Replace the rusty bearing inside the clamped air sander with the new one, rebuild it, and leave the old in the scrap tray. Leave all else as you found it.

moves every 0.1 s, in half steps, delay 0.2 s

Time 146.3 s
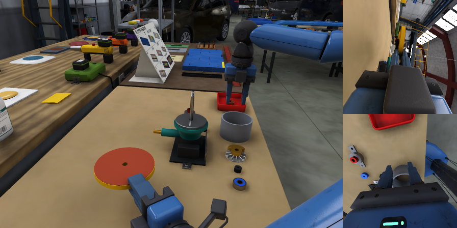C526 R556583439500600501599500485042e625522398 L483580338449500586500400500010e565520294

R482500398497500500503
R482500398
R482500398
R482500398
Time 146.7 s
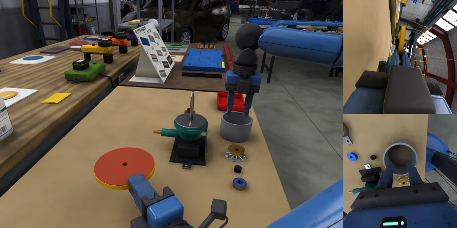C526 R552583416500600501599500485042e629523396 L482580338449500586500400500010e565520294

R481500399
R479500398
R480502397
R480500397
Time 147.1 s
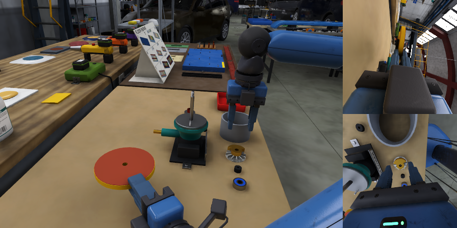C526 R548583394500600500599500485045e628523396 L482580338449500586500400500010e565520294

R482502401
R484516410
R487532426
R491536455
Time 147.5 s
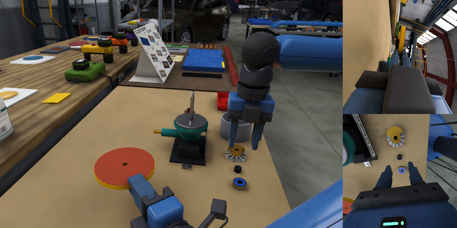C526 R544583372500600500599500485045e621522393 L482580338449500586500400500010e565520294

R496532483
R498520496
hold
hold
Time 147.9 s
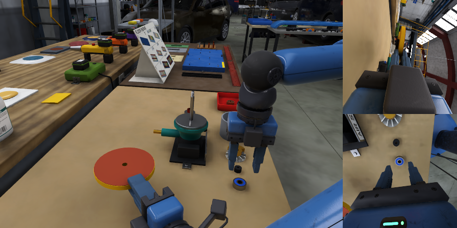C526 R542591361500600500599500485045e616521390 L482580338449500586500400500010e565520294

hold
R500514500
R500528500
R499536502
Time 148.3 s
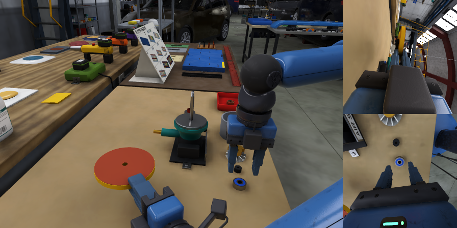C526 R542592361500600500599500485045e616521390 L483580338449500586500400500010e565520294

R499540502
R500532500
R500520500
R500510500
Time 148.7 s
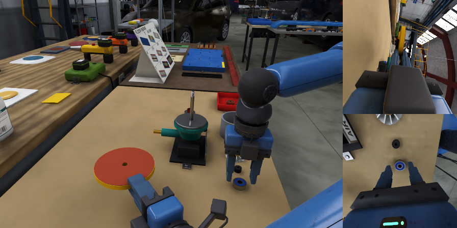C526 R542599361500600500599500485045e614521390 L482580338449500586500400500010e565520294

R500502500500500500460
R500500500500500500460
R502502501500500500460
hold
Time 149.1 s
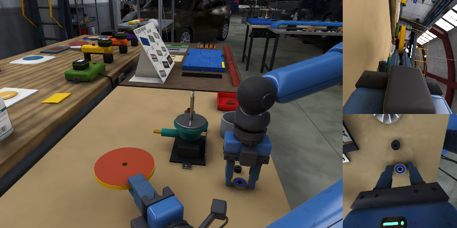C526 R542602361500600500599500485045e613521389 L483580338449500586500400500010e565520294

hold
R501498498500500500469
hold
hold
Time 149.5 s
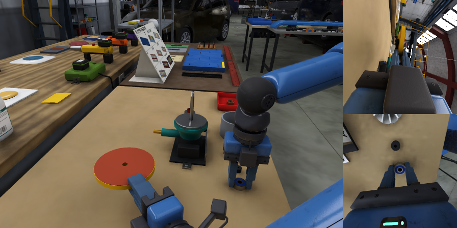C526 R542603361500600500599500485030e613521389 L482580338449500586500400500010e565520294

R500500500
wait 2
R500480500
R500456500
R497432503
R494412510
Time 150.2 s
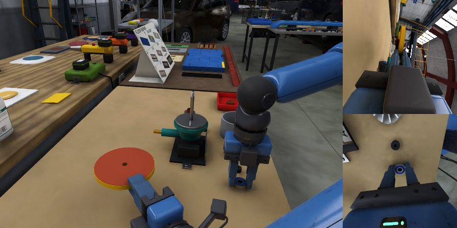C526 R542601361500600500599500485030e614521390 L482580338449500586500400500010e565520294

R485406524
R475408539
R463416553
R457426560
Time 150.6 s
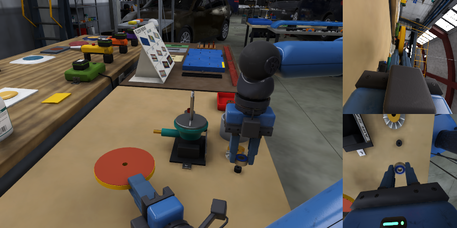C526 R540583364500600499599500485030e616521391 L483580338449500586500400500010e565520294

R453428565
R451430566
R453436568
R452442569
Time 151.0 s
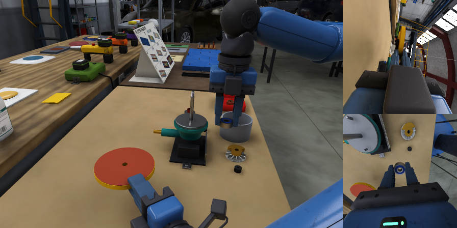C526 R531565376500600499599500485030e609520392 L482580338449500586500400500010e565520294

R452460569
R453480565
R463494553
R476498535
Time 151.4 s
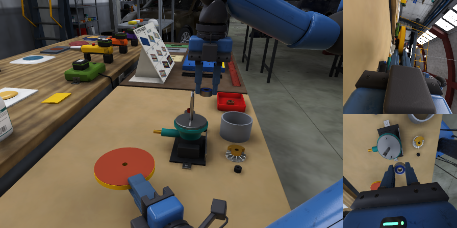C526 R520553392500600499599500485030e597517395 L483580338449500586500400500010e565520294

R489500517502500501500
hold
hold
hold
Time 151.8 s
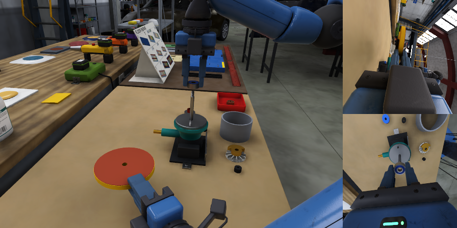C526 R514553400500600500599500485030e591514397 L482580338449500586500400500010e565520294

R500506500
R500514500
R502518501
R500520500
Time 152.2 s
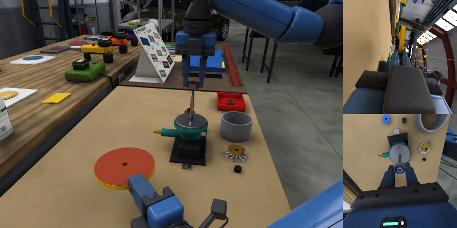C526 R514553400500600500599500485030e592515397 L483580338449500586500400500010e565520294

R501522498
R503524500
R500532500
R500540500
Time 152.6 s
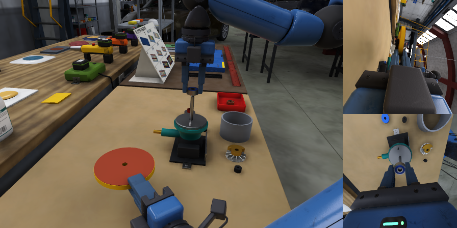C526 R514558400500600500599500485030e592515397 L482580338449500586500400500010e565520294

R500548500
R500552500
R501548498
R503540500
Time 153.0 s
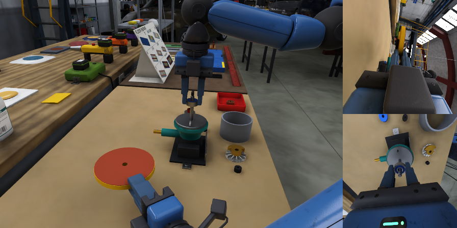C526 R514567400500600500599500485030e594515397 L482580338449500586500400500010e565520294

R500528500
R500518500
R500508500
hold
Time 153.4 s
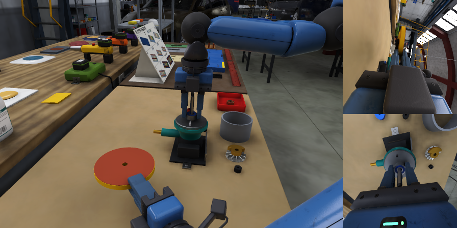C526 R514576400500600500599500485030e594516397 L482580338449500586500400500010e565520294

R500500500
hold
R500500500500500500511
hold
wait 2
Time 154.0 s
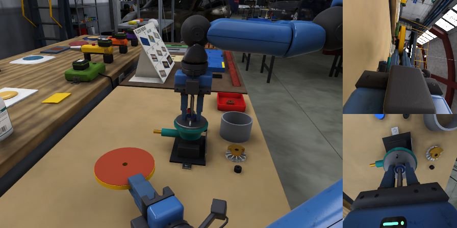C526 R514578400500600500599500485030e594516397 L483580338449500586500400500010e565520294

R502498501
R503482500
R501464498
R500442500
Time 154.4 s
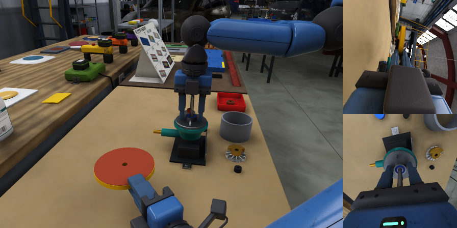C526 R514578400500600500599500485041e594516397 L482580338449500586500400500010e565520294

R500426500
R500418500
R502422507
R503448537
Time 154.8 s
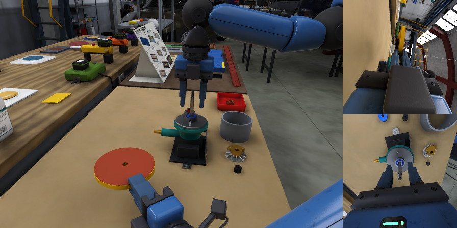C526 R514566400500600500599500485041e594516397 L483580338449500586500400500010e565520294

R505478568500500500503
R507510585500498500500
R507534590500494500506
R507548587500494500500
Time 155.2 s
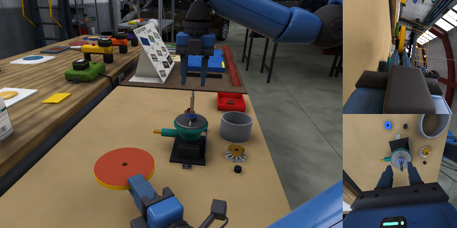C526 R515554408500600500599500485041e592515400 L482580338449500586500400500010e565520294

R505554583501494498509
R505556580503492500500
R505556580502492501503
R505556580502492501500
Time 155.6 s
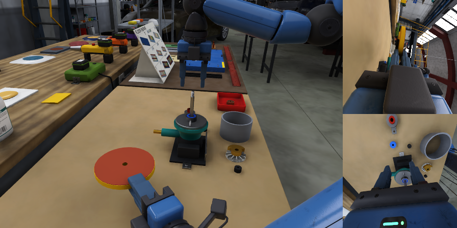C526 R516564427500600499599500489050e592514406 L483580338449500586500400500010e565520294

R506556579502492501503
R506556573500494500500
R505554562500494500500
R502544541
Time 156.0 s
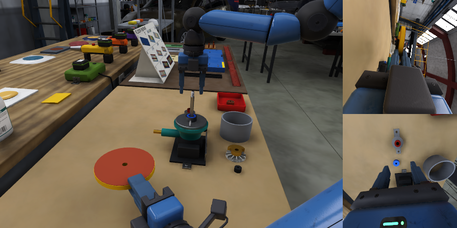C526 R517576445500600500600500495056e590512413 L482580338449500586500400500010e565520294

R502532520
R500516506
hold
hold
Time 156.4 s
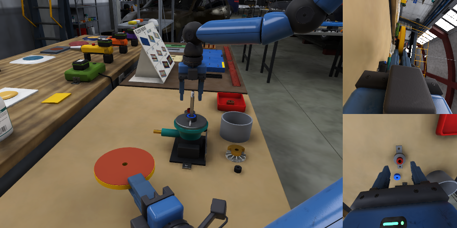C526 R518587455500600499600500498056e586509419 L482580338449500586500400500010e565520294

hold
R500518500
R500538500
R500550500
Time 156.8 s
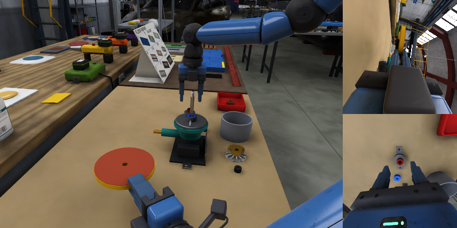C526 R518587455500600500600500498056e586509419 L483580338449500586500400500010e565520294

R500554500
R500544500
R500528500
hold
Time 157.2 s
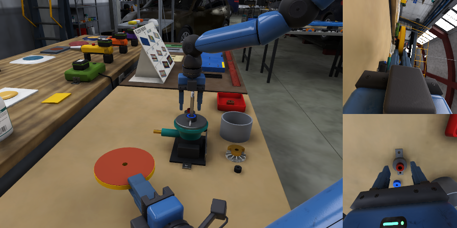C526 R518598455500600500600500498056e582505421 L482580338449500586500400500010e565520294

R502502501502500501460
R502500501502500501460
R501502498500500500460
hold
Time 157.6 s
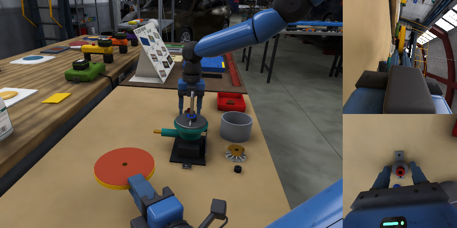C526 R518602455500600500600500498056e579503422 L482580338449500586500400500010e565520294

R500500500500500500460
R500498500500500500490
R500498500500500500490
R500500500500500500490
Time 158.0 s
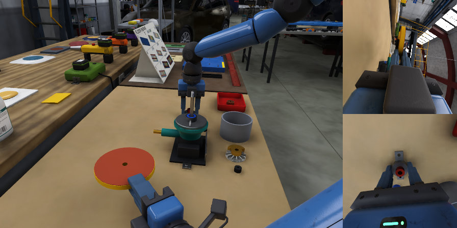C526 R518602455500600500600500498040e579503422 L482580338449500586500400500010e565520294

hold
hold
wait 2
R500482500
R501460498
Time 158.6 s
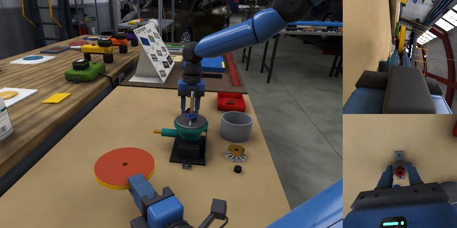C526 R518602455500600500600500498040e579503423 L482580338449500586500400500010e565520294

R502436494
R502418488
R499410473
R498412456
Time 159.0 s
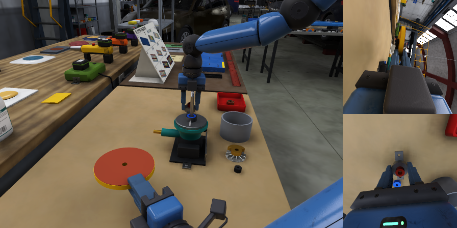C526 R518594455500600500600500498040e585507419 L482580338449500586500400500010e565520294

R495422441
R494432427
R494436421
R495438420
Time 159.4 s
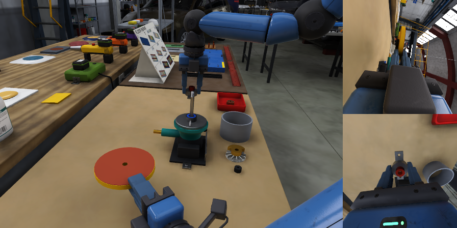C526 R517575446499600501600501498040e591512413 L483580338449500586500400500010e565520294

R495440417
R495442417
R495448417
R493460415
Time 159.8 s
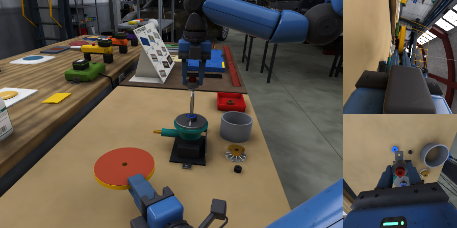C526 R516561428500600501600500498040e593514406 L482580338449500586500400500010e565520294

R493476415
R494490421
R495500441
R498502462
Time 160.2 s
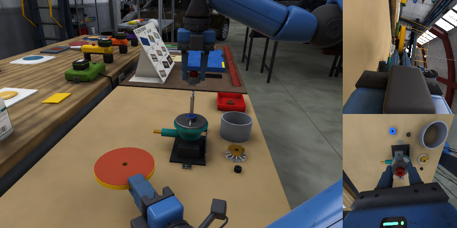C526 R515552409500600501600500498040e592514400 L482580338449500586500400500010e565520294

R500500482
hold
hold
hold
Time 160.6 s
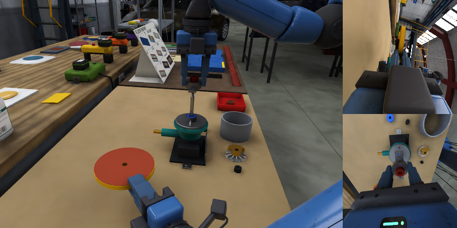C526 R514552400500600501600500498040e592515397 L482580338449500586500400500010e565520294

hold
R498506499
R498514499500498500500
R500518500
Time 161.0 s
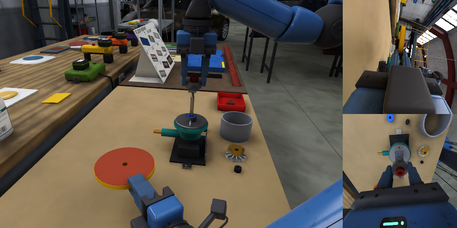C526 R514552400500600500600500498040e592515397 L482580338449500586500400500010e565520294

R500520500
R500522500
R503526500
R501528498
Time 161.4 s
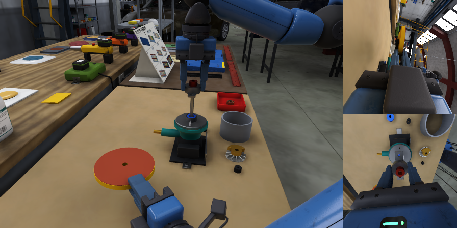C526 R514556400500600500600500499040e592515397 L482580338449500586500400500010e565520294

R500528500
R500530500
R502534501
R502536501
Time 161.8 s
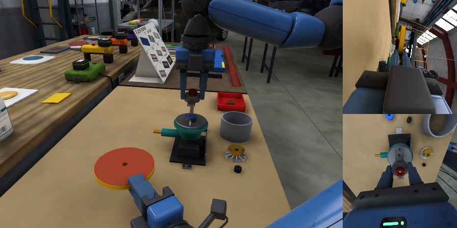C526 R514562400500600500600500499040e593515397 L482580338449500586500400500010e565520294

R500536500
R500530500
R501520498
R501514498
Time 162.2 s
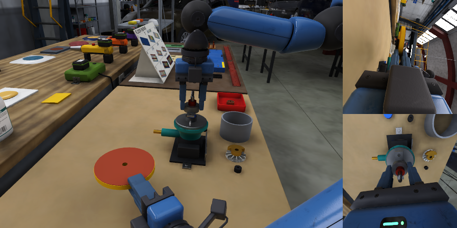C526 R514571400500600500600500499040e594516397 L482580338449500586500400500010e565520294

R500514500
R500516500
R500516500
hold
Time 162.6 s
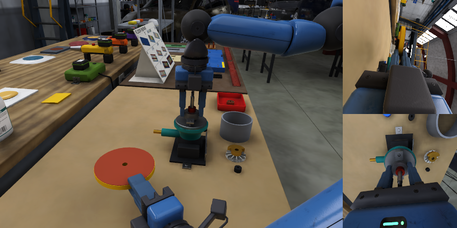C526 R514575400500600500600500499040e594516397 L482580338449500586500400500010e565520294

hold
R502502501500500500511
hold
hold
hold
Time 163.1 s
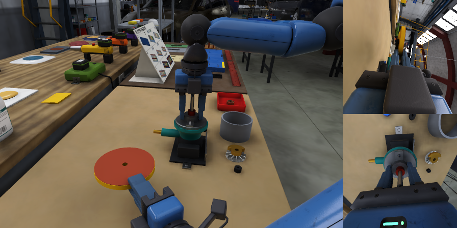C526 R514577400500600500600500499040e594516397 L483580338449500586500400500010e565520294

R500500500
hold
R501496498
R501482498
